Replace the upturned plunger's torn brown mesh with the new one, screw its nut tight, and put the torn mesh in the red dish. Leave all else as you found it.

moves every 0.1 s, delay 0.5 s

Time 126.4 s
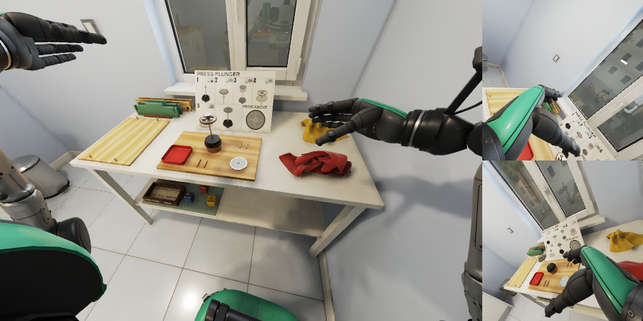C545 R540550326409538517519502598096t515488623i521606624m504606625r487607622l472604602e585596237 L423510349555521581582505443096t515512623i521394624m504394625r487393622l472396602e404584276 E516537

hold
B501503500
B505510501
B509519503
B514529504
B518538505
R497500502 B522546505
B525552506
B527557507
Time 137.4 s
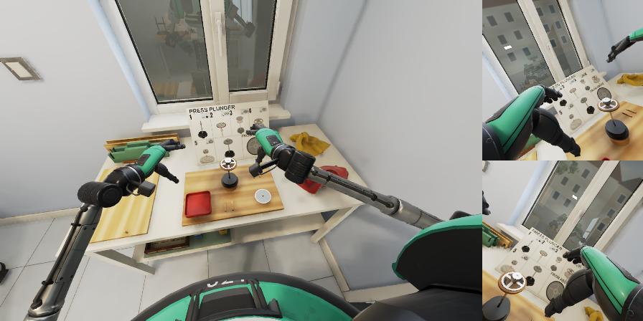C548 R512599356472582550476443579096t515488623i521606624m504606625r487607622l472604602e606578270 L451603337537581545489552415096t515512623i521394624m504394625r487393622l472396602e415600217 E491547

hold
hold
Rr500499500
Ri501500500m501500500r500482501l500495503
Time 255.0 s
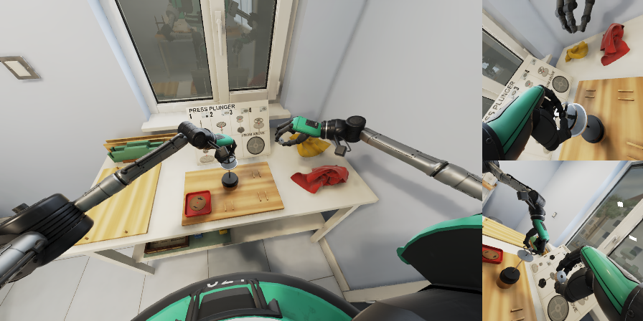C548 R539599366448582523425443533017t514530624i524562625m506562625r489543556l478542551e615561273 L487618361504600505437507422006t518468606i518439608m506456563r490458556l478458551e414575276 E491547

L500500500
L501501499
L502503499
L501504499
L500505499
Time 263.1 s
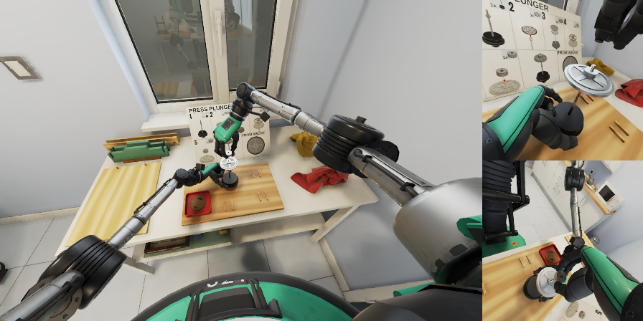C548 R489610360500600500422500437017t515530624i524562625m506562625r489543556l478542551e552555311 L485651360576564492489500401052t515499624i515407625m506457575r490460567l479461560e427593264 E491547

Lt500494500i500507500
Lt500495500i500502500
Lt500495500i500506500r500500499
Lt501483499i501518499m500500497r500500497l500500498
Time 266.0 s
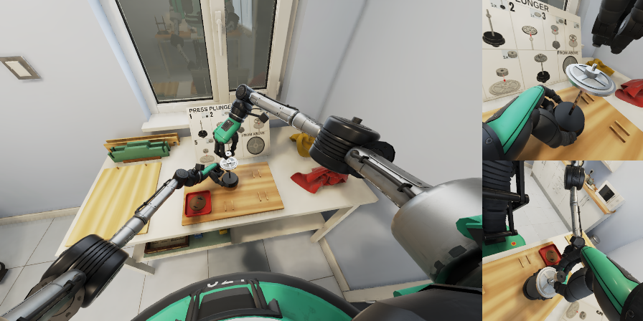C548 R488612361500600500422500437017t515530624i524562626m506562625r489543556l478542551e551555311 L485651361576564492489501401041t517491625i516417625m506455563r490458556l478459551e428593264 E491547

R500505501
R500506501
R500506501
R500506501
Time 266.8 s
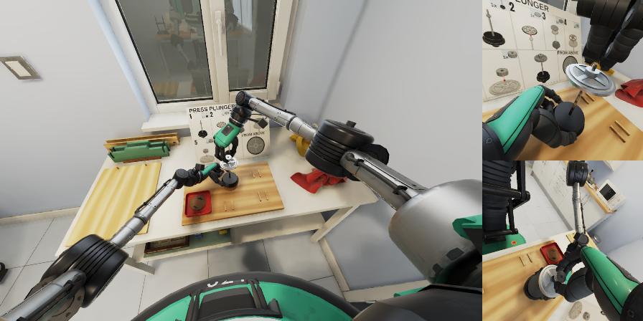C548 R488617361500600500422500437017t515530624i524562626m506562625r489543556l478542551e549557311 L485651361576564492489501401041t517491625i516417625m506455563r490458556l478459551e428593264 E491547

R500503500
hold
hold
hold
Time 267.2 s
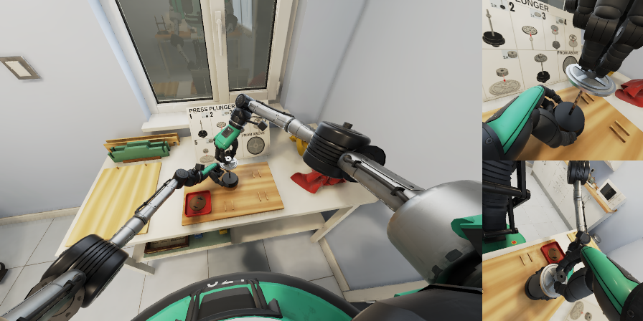C548 R488619361500600500422500437017t515530624i524562626m506562625r489543556l478542551e548557310 L485651361576564492489501401041t517491625i516417625m506455563r490458556l478459551e428593264 E491547

hold
R501502501500517500500t502515496i498492497m500495498e530505500 Lt498466494r500499500
R501502500500535500500t502516495
R502502499500545500500i498491497
R501502500500549501500t503516495
R500502499500549501500
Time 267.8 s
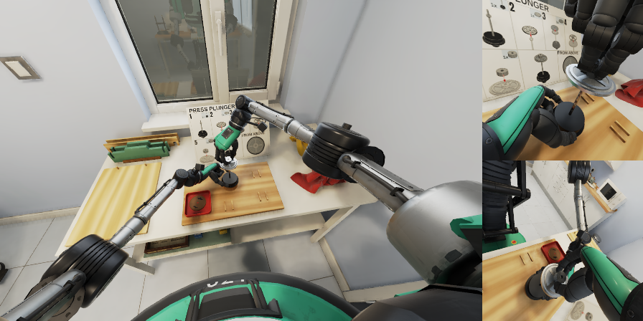C548 R488620361500600500422500437017t515529624i524561625m506561625r489543556l478542551e547558310 L485651361576564492489501401041t517491625i516417625m506455563r490458556l478459551e428593264 E491547

R500502499500546501500
R500502499500544501500
R500502499500543501500
R500502499500544501500t505515496m500493498
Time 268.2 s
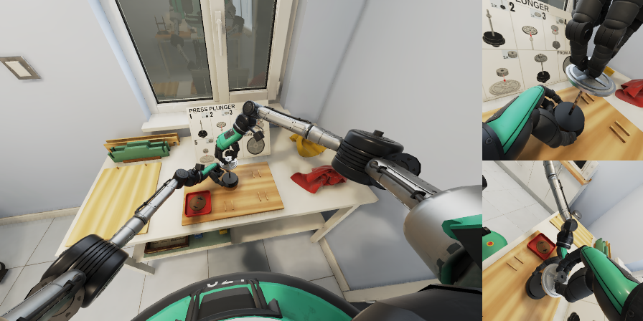C548 R488620361501600500402501482016t513530624i524561625m506562625r489543556l478542551e564561309 L485651361576564492489500401041t516491625i516417625m506455563r490457556l478459551e428593264 E491547

R500502499500546500500
R499502499500550500500
R499502500500552500500
R499502500500552500500
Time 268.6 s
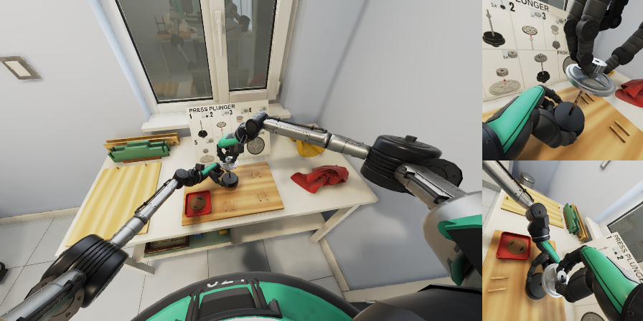C548 R488620361500600500411500546016t513530623i524561625m506563625r489543556l478542551e579561305 L485651361576564492489500401041t516491625i516417625m506455563r490457556l478459551e428593264 E491547

R499502500500552499500e459511504
R499502500500552499500
R498501500500552499500
R498501500500551499500
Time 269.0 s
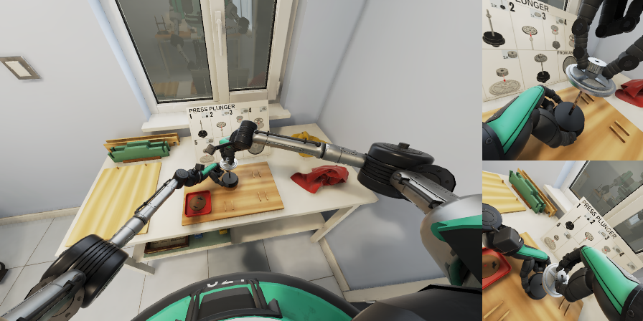C548 R488620361499600500460500592016t513531623i524562625m506563626r489543556l478542551e578565304 L485651361576564492489501401041t516491625i516417625m506455563r490457556l478459551e428593264 E491547

R499501500500535499500
R499501500499515499500t505514496i498490496m500492497 Lt497467493
R500501500499504500500
hold
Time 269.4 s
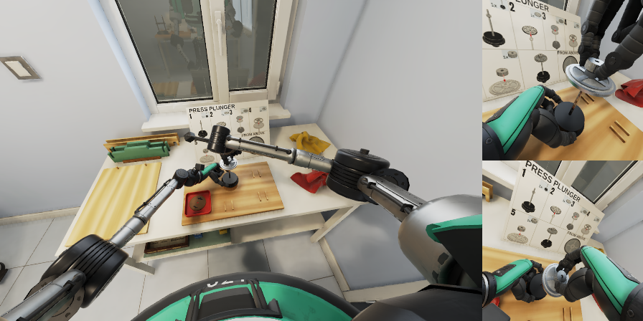C548 R488620361499600500533500594016t514531624i524562625m506563626r489543556l478542551e562570305 L485651361576564492489500401041t516491625i516417625m506455563r490457556l478459551e428593264 E491547

R499501500
Rt503512497i498491498m500494498
R498501500500499500500t501505499i499496499m500498499
R498501500500498500500t500499500i500501500m500501500
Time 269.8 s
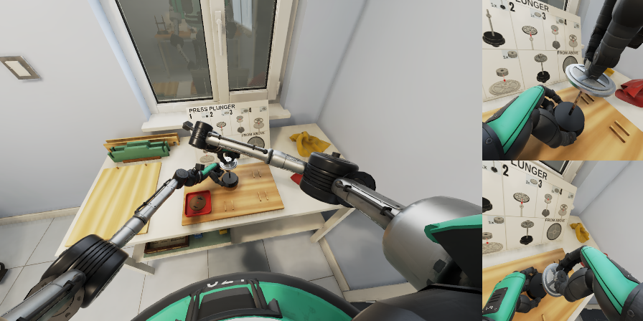C548 R488620360500600500568500573016t515531624i524562625m506562626r489543556l478542551e548572304 L485651361576564492489500401041t516491624i516417625m506455563r490457556l478459551e428593264 E491547

R499502500500496500500t500499500m500501500e504497502
R499501500500493500500t500498500i500501500m500501500
R499501501499477500500t500497500i500501500m500501500
R500501501499457500500t500495500i500504500m500504500
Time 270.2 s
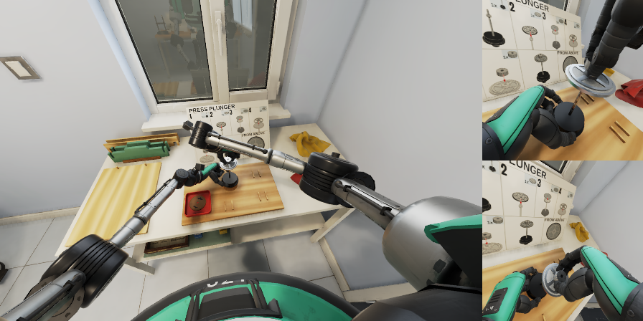C548 R488620360500600500568500573017t516531624i524563625m506562625r489543556l478542551e547572304 L485651361576564492489500401041t516492624i516417625m506455563r490457556l478459551e428593264 E491547

R501500500500445500500i500505499m500506499r500498504l500499501e554493501
R502500500500442500500r500499504l501498505
R502500500500442500500i500502500m500502500r500498507l501499504
R501500501499443500500t500499500l500499503
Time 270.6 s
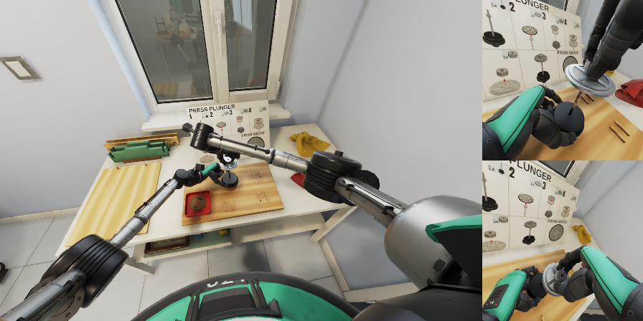C548 R488621360500600500561500579021t516529624i524565626m506565626r489543556l478542551e549571304 L485652361576564492489500401041t516492624i516417625m506455563r490457556l478459551e428593264 E491547

R501500501499447501500r500499505l501498503e527481500
R501500502499452501500r500500502
R502499503500455501500r500500502l501499502e507483505
R501499503500457501500
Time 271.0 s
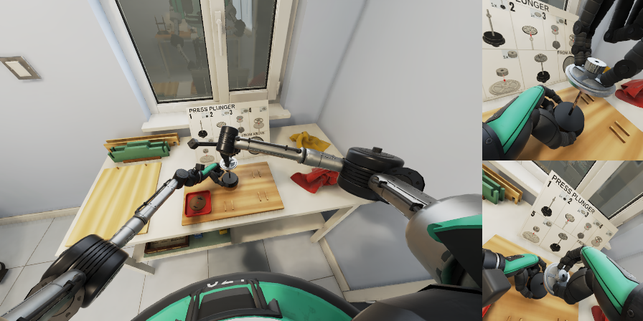C548 R488621360501600500488500599031t515525624i524570625m506571625r490541560l478540554e568569304 L485651361576564492489500401041t516492624i516417625m506455563r490457556l478459551e428593264 E491547

R501499504499458501500l500501501
R500500503499456501500
R500500503499453501500l500501501
R500500502499452501500
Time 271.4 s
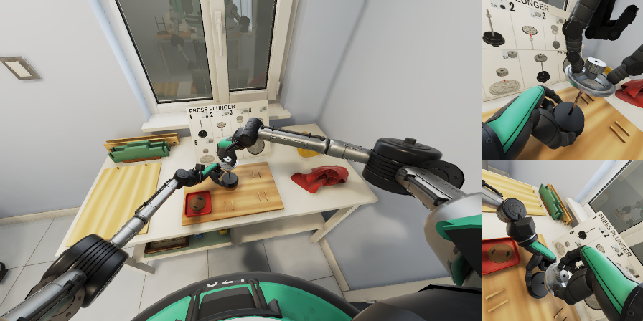C548 R488621360502600500423501564032t515524624i524570625m506571626r490540565l479538557e579562304 L485652361576564492489500401041t516492624i516417625m506455563r490457556l478459551e428593264 E491547

R499499502500454500500l500500501
R499500502500457500500
R499500502500466500500
R500500501500482500500
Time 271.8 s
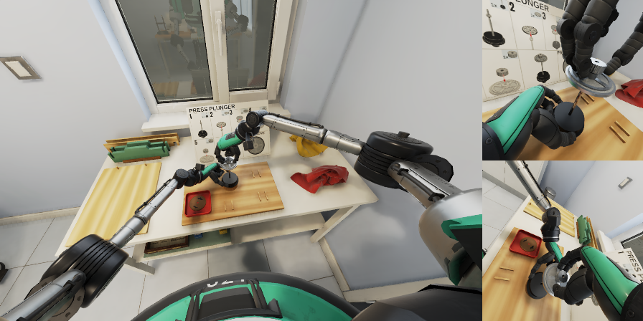C548 R488621361501600500400501506032t515524624i524570625m506571626r490540566l479539559e575560307 L485651361576564492489500401041t516492624i516417625m506455563r490457556l478459551e428593264 E491547

R501500501500494499500
R502500501
hold
R501500501500501499500t500503501i500495500m500494500
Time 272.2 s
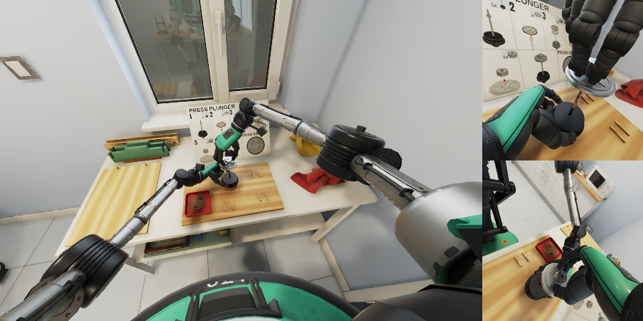C548 R488621361499600500416499445032t515524624i524570625m506571626r490540566l478539559e555559310 L485651361576564492489500401041t516492624i516417625m506455563r490457556l478459551e428593264 E491547

R501499501
R502498501500502500500t500504500i500495500m500494500
R502498501500503500500t499505500i500495500m500494500
R502499501500503500500t499505500i500495500m500494500
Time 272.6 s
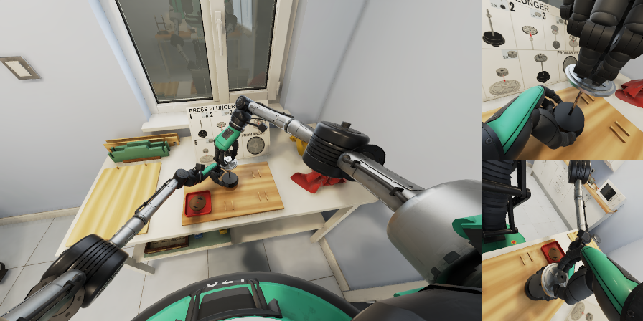C548 R488621361499600500422500437032t515524624i524570625m506571626r490540566l478539559e547557310 L485651361576564492489500401041t516492624i516417625m506455563r490457556l478459551e428593264 E491547

R501499502500503500500t500504500i500495500m500499499
Rt500502499i499498499m500496498
R501500501500502500500t501509497i499495498m500492496r500500498l501501499
R501501501500511500500t501515495i498492497m500489496r500500497l501500497
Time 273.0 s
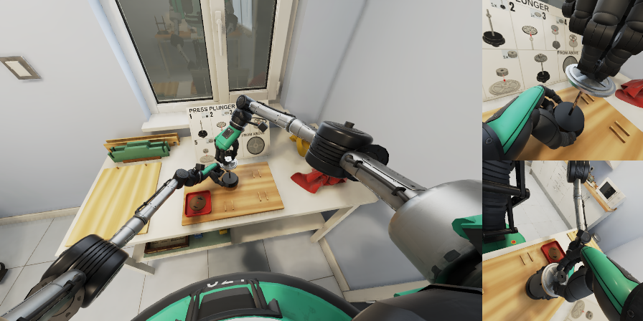C548 R489620361500600500421500439023t515527624i524565625m506565626r490540566l478539559e549557311 L485651361577564492489500401041t516492624i516417625m506455563r490457556l478459551e428593264 E491547

R501501501500530500500t502517495i498491498m500489496l501500497e543506497
R502500500500544500500i498492497r500500497l501500497
R502500499500549501500r500500497
R501501500500549501500t501515495i499491497l501500498
